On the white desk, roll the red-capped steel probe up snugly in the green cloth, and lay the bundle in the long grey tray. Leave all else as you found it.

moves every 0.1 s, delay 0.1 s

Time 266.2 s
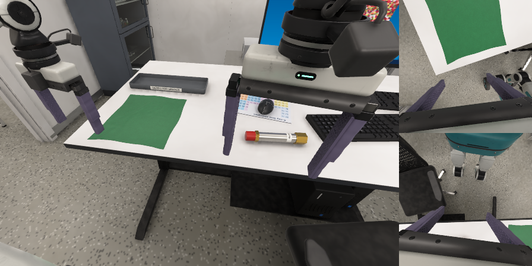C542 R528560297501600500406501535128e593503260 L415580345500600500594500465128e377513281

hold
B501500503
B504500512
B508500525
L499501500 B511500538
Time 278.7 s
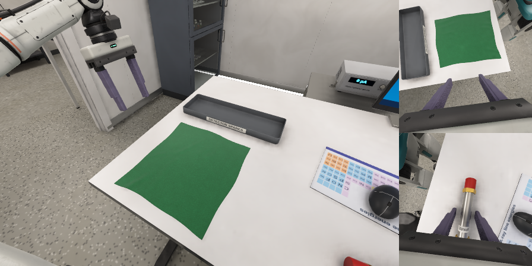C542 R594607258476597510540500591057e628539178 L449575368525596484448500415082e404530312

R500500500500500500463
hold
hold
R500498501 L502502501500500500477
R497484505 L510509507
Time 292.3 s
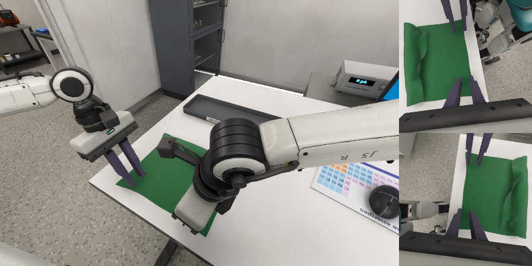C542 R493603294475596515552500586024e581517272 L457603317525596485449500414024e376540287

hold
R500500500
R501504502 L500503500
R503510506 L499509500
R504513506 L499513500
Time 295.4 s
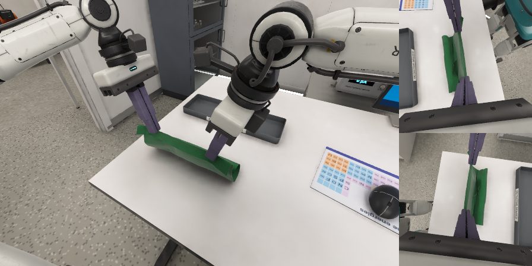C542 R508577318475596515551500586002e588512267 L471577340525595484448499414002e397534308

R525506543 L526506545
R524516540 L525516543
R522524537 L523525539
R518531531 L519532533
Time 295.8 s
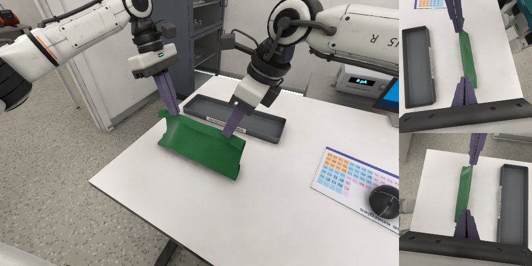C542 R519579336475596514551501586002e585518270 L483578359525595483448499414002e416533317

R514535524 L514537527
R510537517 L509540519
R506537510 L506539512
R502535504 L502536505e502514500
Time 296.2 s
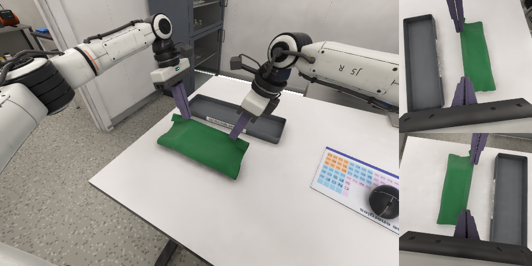C542 R525594347475596515551500586002e582528274 L490593370525595484448499414002e429538320

R501530500500500500514 L500531501501500500514e498512499
R500518499 L499518500e497507499
L500506500
L500500500
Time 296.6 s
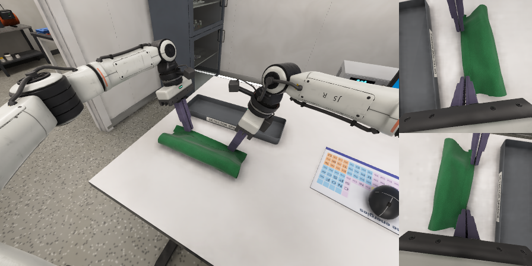C542 R526606348475596514551501586002e582534274 L490606371525596485448500414014e430544320

hold
hold
R500497500 L500497500
R503480500 L500479499
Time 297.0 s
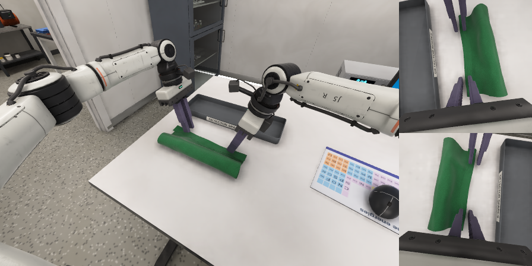C542 R526606348475596515551500586016e582534274 L490606371525596485448500414016e430543320

R508463498500500500509 L500462497500500501509
R515461488 L499459489498501506500
R521470476500500500520e531479482 L498468478495502512521
R526482468e538482476 L498483468493502515500
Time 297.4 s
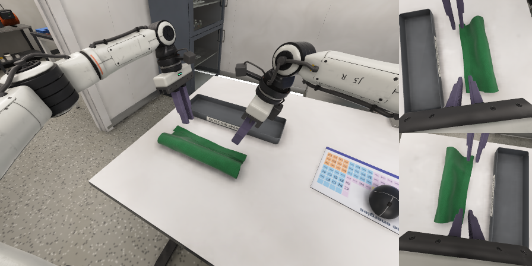C542 R529594346475596515551500586016e586528272 L490593369522596484448497415024e431538321

R527490463500500500511 L500495461493502515513
R527494461 L504503460493502515500e513496501
R527494462499500500504 L511506462493502515506e521493500
R526495465 L518508468493502515500e536492500
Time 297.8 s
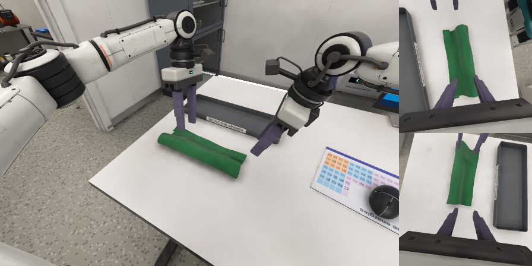C542 R541588331475596516552499586046e603522260 L490589354499597474449477417050e436534321

R522495470 L522509474494502514500e544491498
R512497482 L515505485496501509500
L505502496
R499500500
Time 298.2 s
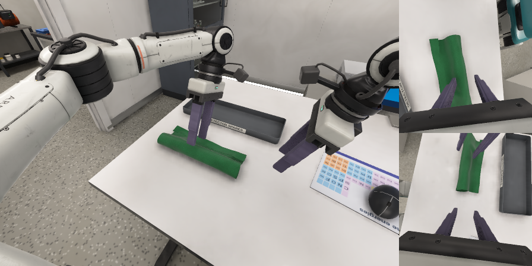C542 R550586318475595516552499585050e613521249 L497592343480592467453461421056e450531321

hold
L500503499
L499518498500499500500
L497532497
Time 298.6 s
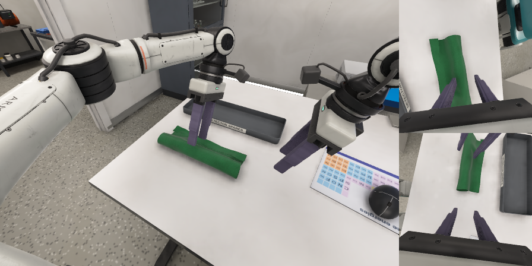C542 R550586318475596515552500586050e613521249 L498593342480592466453461421056e451531321

L497531496500499500500
L498522497500499500460
L500512500500500500460
L502506502500500500460
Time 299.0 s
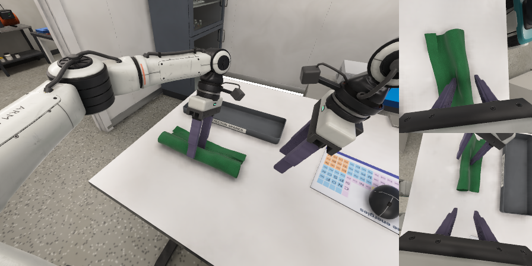C542 R550586318475596515552500586050e613521249 L497605341480592466454460420055e449537321

hold
L501499501500500500462
L503488506503500498500e498490500
L508475513506500496500e500480500
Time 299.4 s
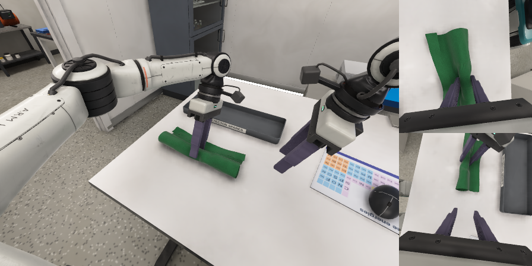C542 R550586318475596515552500586050e613521249 L497606342481592466454461420033e449537321

L514470521510500494500e500479499
L520474529514500492500
L523483535516500492500
L525492537516500491500
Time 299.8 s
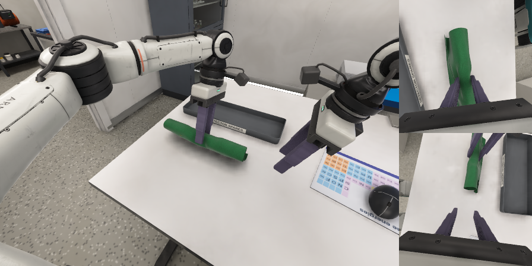C542 R550586318475596515552500586050e613521249 L503596350489597480451477416033e449530321

L527497538516500491500
L527499539516499491500
L527500539516499491500e509499499
L527500538516500491500e508500499
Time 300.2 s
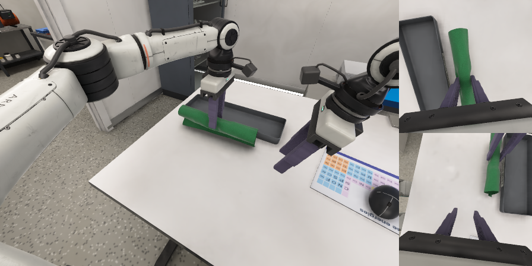C542 R550586318475596515552500586050e613521249 L514594367501600503451503413033e453530320

L525499536515500491500e506502499
L521499531513500492500
L513499518508500496500
L505499506
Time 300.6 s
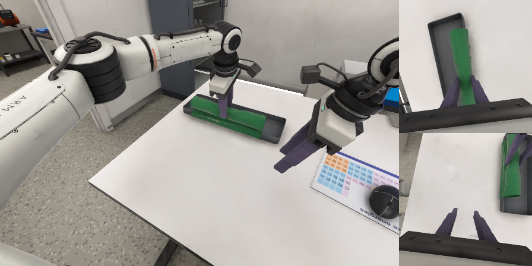C542 R550586318475596515552500586050e613521249 L525594382514596524453528416033e456530319

hold
L499499500
L499499499500500499500
hold
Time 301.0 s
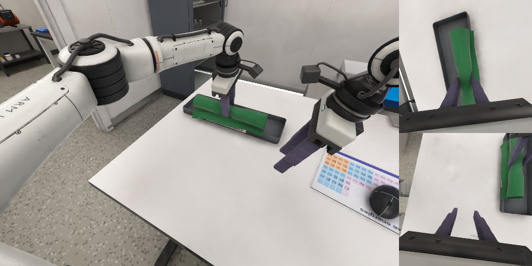C542 R550586318475596515552500586050e613521249 L526594384515595527453530417033e457530319

hold
hold
hold
L500499500
L503502505504500499500
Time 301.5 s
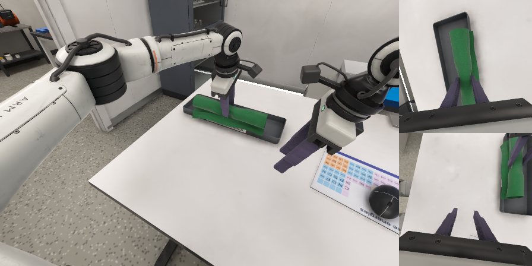C542 R550586318475596515552500586050e613521249 L526594384515595526453531417033e456530319

L508509514510500495500
L511514521515500492500
L511516522516500491500
L510515517514500492500
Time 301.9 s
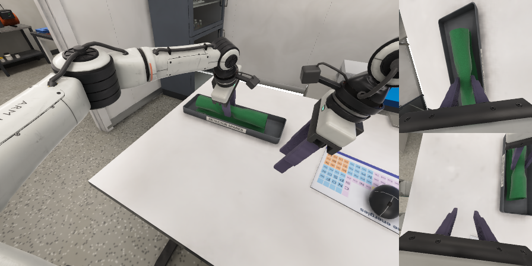C542 R550586318475596515552500586050e613521249 L530598390523588542457547423033e453533320

L508514512509500494500
L505510508504500497511
L502503505
L501499502500500500515
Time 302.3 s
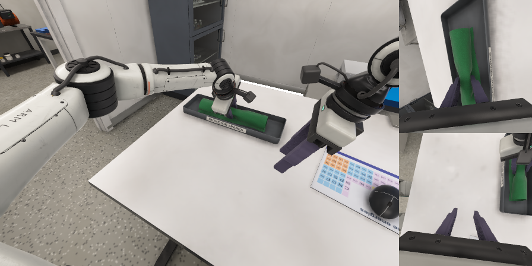C542 R550586318475596515552500586050e613521249 L533604395529581551461559429033e450538321

L501499501
L501501501
L501500502
L501500502
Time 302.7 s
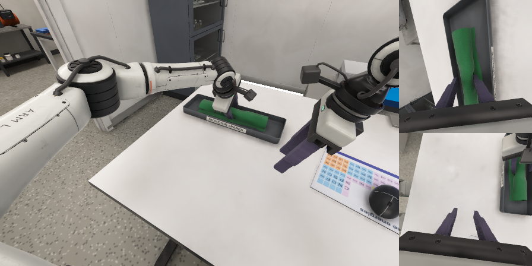C542 R550586318475596515552500586050e613521249 L533603396529581551461559429048e451538321

hold
L500500500500500500503
L500500500
hold
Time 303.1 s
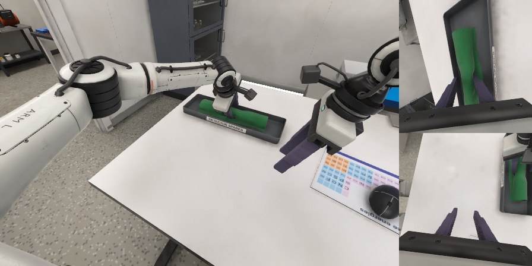C542 R550586318475596515552500586050e613521249 L533602397529581551461559429051e452538321

hold
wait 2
L498490496
L495479491e488483501
L494469490497500502500
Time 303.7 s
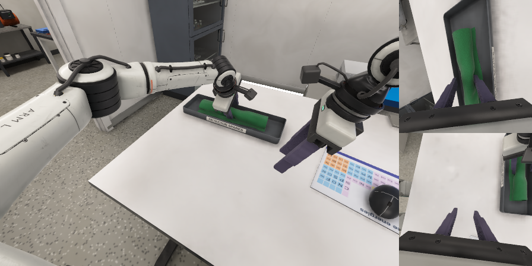C542 R550586318475596515552500586050e613521249 L533601396529581551461558429051e451537321

L494466490492500505500
L495465491488500507500
L496466493487500507500
L498469495489500506500
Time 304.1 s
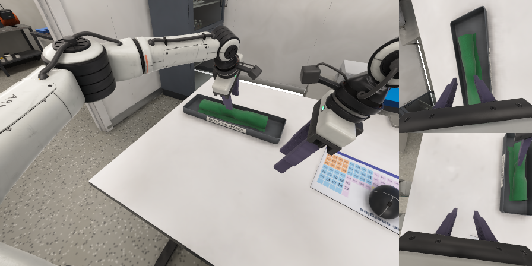C542 R550586318475596515552500586050e613521249 L530585392522589540457546422051e457527319

L498475496491500505500
L499485497494500503500
hold
hold
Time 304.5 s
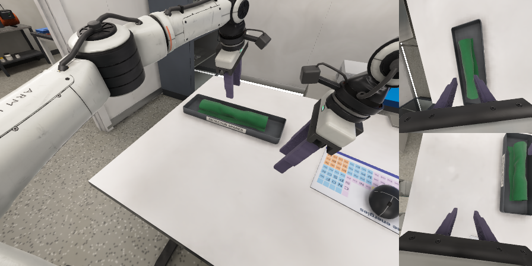C542 R550586318475596515552500586050e613521249 L530576390517594529454534418051e467524315

hold
hold
hold
hold
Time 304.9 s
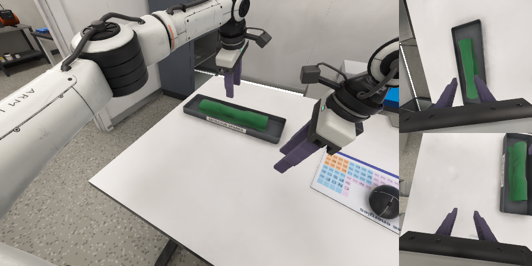C542 R550586318475596515552500586050e613521249 L529576390517594529454534418051e468524315

hold
hold
hold
hold
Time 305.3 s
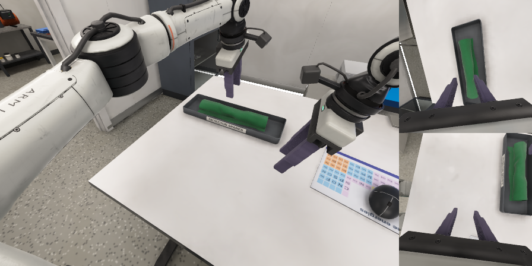C542 R550586318475596515552500586050e613521249 L529576390517594530454534418051e468524315

hold
hold
hold
hold
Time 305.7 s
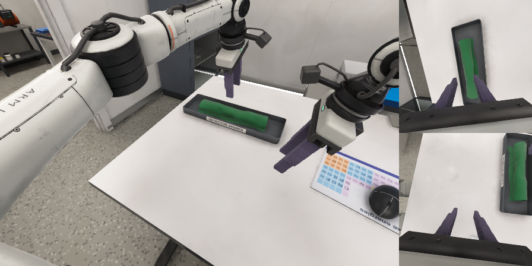C542 R550586318475596515552500586050e613521249 L529576390517594530454534418051e468524315

done
